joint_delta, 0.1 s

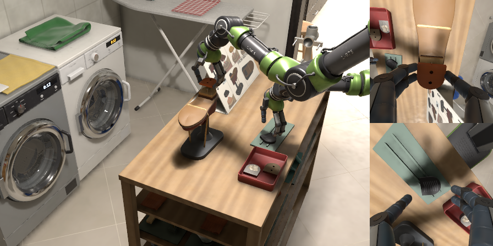R joints -27 -3 93 -37 -72 -111, 460 -100 85, 0 0 -100, -81 59 0, 77, tips 0 -48 145, 12 46 147, -12 47 147. L joints -23 34 71 -17 -68 -155, 688 -9 261, 0 0 -100, 100 1 0, 49, tips 0 33 146, 12 -33 147, -12 -34 147. Torso joints 845. Base. Camera 70 1201 1019, 42 -71 -57, -86 -51 -1

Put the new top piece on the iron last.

R500500500500500500501t500500500i500501500m500500500 L503495490500515502485t500489498i500509499m500509499 B500500500
